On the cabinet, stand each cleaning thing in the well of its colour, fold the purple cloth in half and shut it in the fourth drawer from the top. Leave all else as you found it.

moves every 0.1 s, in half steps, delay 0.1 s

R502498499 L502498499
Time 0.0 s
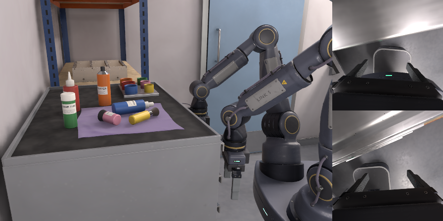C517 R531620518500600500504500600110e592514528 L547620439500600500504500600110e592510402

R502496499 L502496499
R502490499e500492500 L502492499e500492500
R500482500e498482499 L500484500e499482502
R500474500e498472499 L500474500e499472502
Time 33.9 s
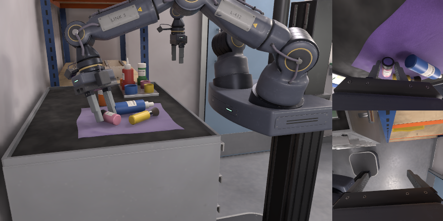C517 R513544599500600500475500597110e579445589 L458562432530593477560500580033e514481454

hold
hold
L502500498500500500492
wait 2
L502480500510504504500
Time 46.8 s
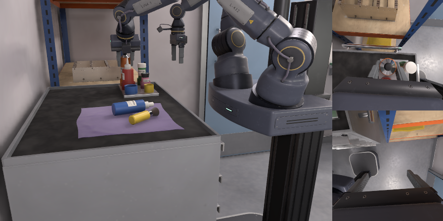C517 R513544600500600500475500597110e579445589 L456541542490586549598499522040e526467473

L504510498
L502502498
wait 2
L502498498500500500510
hold
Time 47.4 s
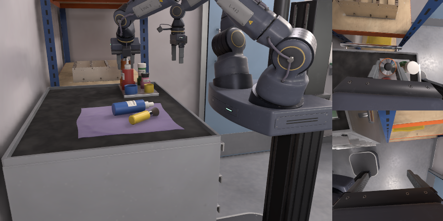C517 R513544600500600500475500597110e579445589 L456543542490586549598499522040e525467473

hold
hold
hold
hold
L506476484492506502500
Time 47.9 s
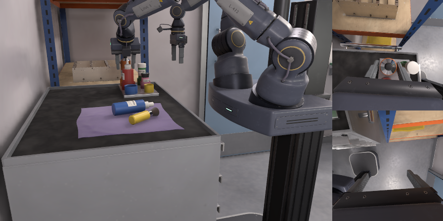C517 R513544600500600500475500597110e579445589 L456543542490586549598499522050e525468473

L511452466484514504500
L513430450478520505500
L517428436474524507500
L520438420472526507500
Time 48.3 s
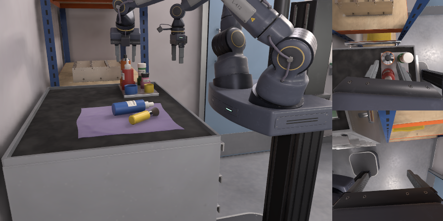C517 R513544600500600500475500597110e579445589 L458533535492591540599504511050e528464473

L524462409472526507500
L528494397472526505500
L531516387472524505500e533466469
L531530385474522505500e531468469
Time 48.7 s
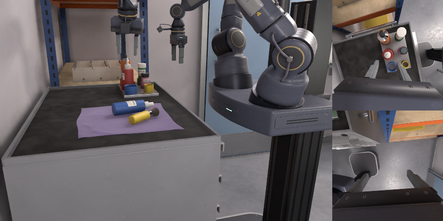C517 R513544600500600500475500597110e579445589 L463528515493597521599509490050e535456468

L531532391476522505500e529472469
L531536389476522505500
L531536389476522505500
L531534391476520505500
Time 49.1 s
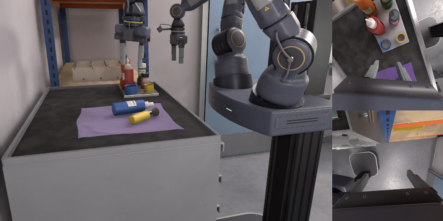C517 R513544599500600500475500597110e579444588 L469535492491599506596510473050e541450460

L531536387476520505500
L531534391476522505500
L531534389476522505500
L528534393478520505500
